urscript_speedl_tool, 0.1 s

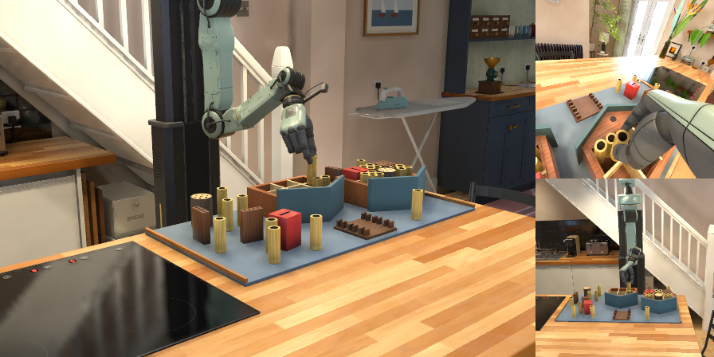R 124 400 1816, 35 93 -13, -35 0 -94, 12, tips 20 34 149, 21 78 150, 8 53 80, -13 50 71. Base. Camera 1494, 0 25 97, 100 0 0

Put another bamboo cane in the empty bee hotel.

speedl(in_tool([-0.050, 0.013, 0.082, 0.00, 0.00, 0.00]), a=5)
rq_move(255)
set_thumb([0.000, 0.000, 0.000])
set_index([0.000, 0.000, 0.000])
set_middle([0.000, 0.000, 0.000])
set_ring([0.000, 0.000, 0.000])
set_base([0.000, 0.000, 0.00])
